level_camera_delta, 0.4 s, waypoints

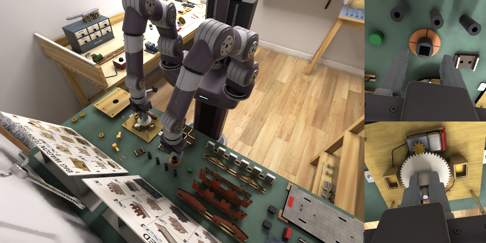R -189 688 595, 0 100 -1, -82 1 57, 15. L -30 681 382, 0 100 1, -82 0 58, 47. Base. Camera 1508, 1 77 64, 100 -1 0

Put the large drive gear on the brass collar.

R500501500500501500515 L500507500500499500500 B500500500
